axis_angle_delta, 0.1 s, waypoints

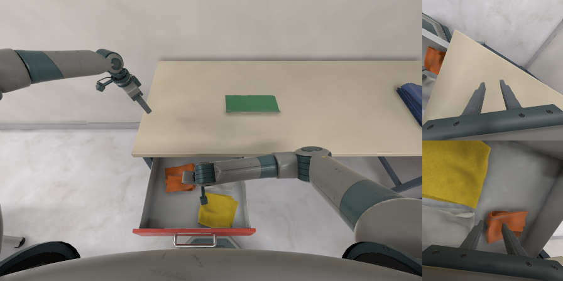R 438 86 724, 27 26 -93, -3 97 26, 52. L 730 312 916, 13 -16 -98, 77 64 0, 42. Base. Head 0 55. Camera 128 2 1509, 57 0 -82, 0 -100 0

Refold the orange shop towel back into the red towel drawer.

right position: 0.4 0.2 -2.7; rotation: 0.59 0.56 0.58 0.7
left position: -0.1 0.0 0.0; rotation: 0.30 -0.93 0.20 0.3
base: 0.0 0.0 0.0
head: -0.4 -0.2
